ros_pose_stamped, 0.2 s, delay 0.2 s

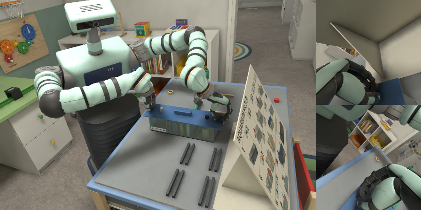R 421 94 857, 0 -1 -100, -67 74 0, 18, tips 13 23 104, 21 53 106, 5 54 105. L 668 257 857, 0 0 -100, -47 -88 0, 20, tips 13 -23 105, 20 -55 105, 5 -56 105. Base. Camera 1160 -258 1364, -75 40 -52, 52 84 -11
right_pose: {position: {x: 0.4208, y: 0.0939, z: 0.8572}, orientation: {x: 0.359, y: -0.933, z: 0.002, w: 0.003}}
right_gripper: {position: 0.0185}
right_thumb: {thumb_x: 0.0129, thumb_y: 0.0226, thumb_z: 0.1044}
right_index: {index_x: 0.0207, index_y: 0.0530, index_z: 0.1060}
right_middle: {middle_x: 0.0050, middle_y: 0.0543, middle_z: 0.1051}
left_pose: {position: {x: 0.6684, y: 0.2566, z: 0.8567}, orientation: {x: -0.971, y: 0.241, z: 0.000, w: 0.002}}
left_gripper: {position: 0.0197}
left_thumb: {thumb_x: 0.0132, thumb_y: -0.0232, thumb_z: 0.1046}
left_index: {index_x: 0.0201, index_y: -0.0552, index_z: 0.1053}
left_middle: {middle_x: 0.0051, middle_y: -0.0557, middle_z: 0.1053}
base: {forward: 0.0000, left: 0.0000, turn_left: 0.000}

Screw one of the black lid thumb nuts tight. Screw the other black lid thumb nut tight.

right_pose: {position: {x: 0.4220, y: 0.0939, z: 0.8567}, orientation: {x: -0.032, y: -0.999, z: 0.004, w: 0.003}}
right_gripper: {position: 0.0035}
right_thumb: {thumb_x: 0.0142, thumb_y: 0.0392, thumb_z: 0.0995}
right_index: {index_x: 0.0186, index_y: 0.0416, index_z: 0.1020}
right_middle: {middle_x: 0.0045, middle_y: 0.0467, middle_z: 0.1023}
left_pose: {position: {x: 0.6667, y: 0.2563, z: 0.8572}, orientation: {x: -0.806, y: 0.592, z: 0.002, w: -0.004}}
left_gripper: {position: 0.0050}
left_thumb: {thumb_x: 0.0136, thumb_y: -0.0366, thumb_z: 0.1006}
left_index: {index_x: 0.0191, index_y: -0.0484, index_z: 0.1034}
left_middle: {middle_x: 0.0046, middle_y: -0.0497, middle_z: 0.1036}
base: {forward: 0.0001, left: -0.0001, turn_left: 0.000}
